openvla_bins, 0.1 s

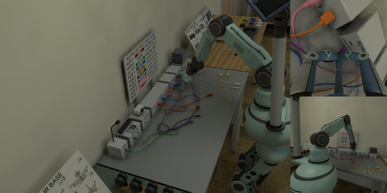R 240 -76 2129, -41 57 71, 8 -76 65, 1, tips 0 -9 133, 5 3 130, -8 6 133. Base. Camera 1977, -9 -83 -55

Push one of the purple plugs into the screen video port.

126 127 129 128 124 127 0 128 128 128 128 128 128 128 128 128 128 128 128
